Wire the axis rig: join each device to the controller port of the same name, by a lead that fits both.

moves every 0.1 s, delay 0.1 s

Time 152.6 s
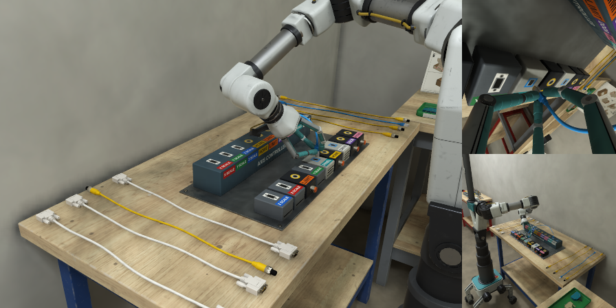C524 R561608510563565544535426558008t500494700i512507703m490504704e573512524

R499501499502508508500
R500502499502506506500
R500502499
R500502498
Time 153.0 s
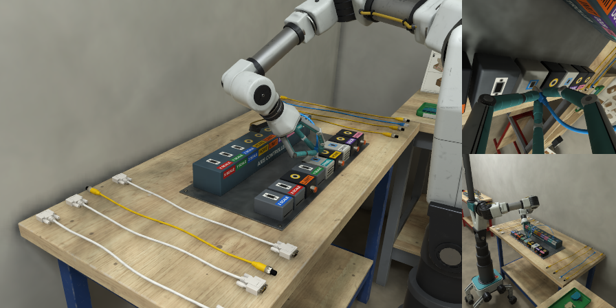C524 R561609509561568540545428553008t500494700i512507703m490504704e576512526

hold
hold
hold
hold
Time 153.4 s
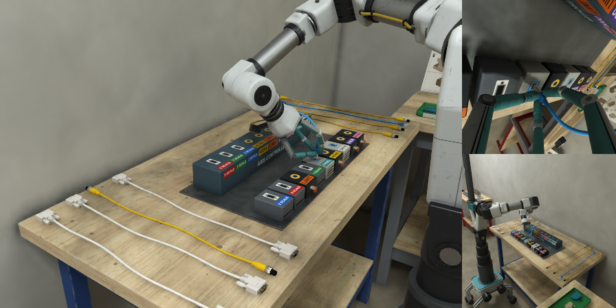C524 R560610509561568540546428552008t500494700i512507703m490504704e576512526

hold
hold
hold
hold
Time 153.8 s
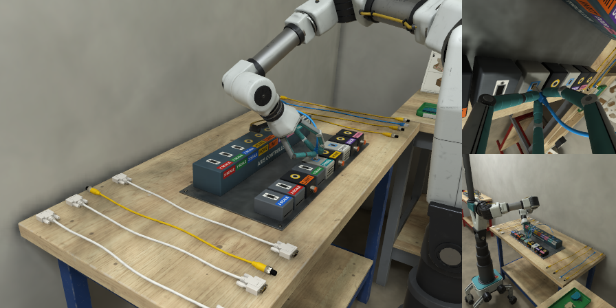C524 R560610509561568540546428552008t500494700i512507703m490504704e576512526

hold
hold
hold
hold
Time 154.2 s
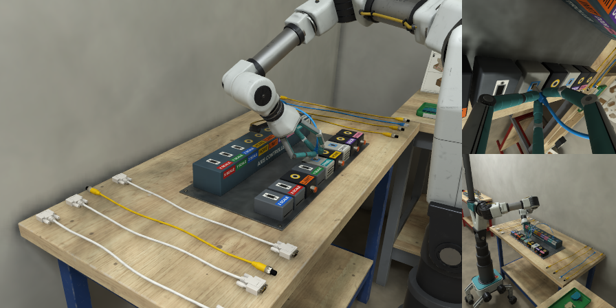C524 R560610509561568540546428552008t500494700i512507703m490504704e576512526

hold
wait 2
R500500499500501500500
R500502499499501499500
R500503499
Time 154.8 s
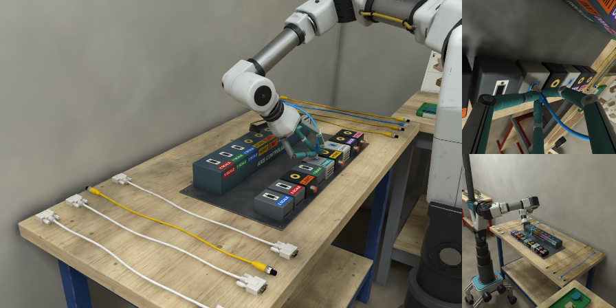C524 R560610509561568540546428552008t500494700i512507703m490504704e576512526

R500503499
R500502499
hold
hold
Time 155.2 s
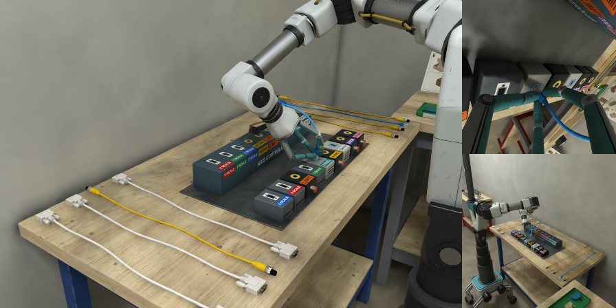C524 R560611509562568539546428552008t500494700i512507703m490504704e576513526

hold
R501501499
R501502499
R501503499500500501500
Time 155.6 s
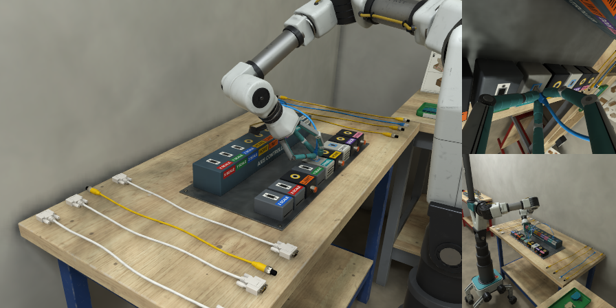C524 R560611509562568539546428552008t500494700i512507703m489505705e576514526

R501503500498501503500
R501501501494502508500
R502499502490502513500
R503497503487503517500
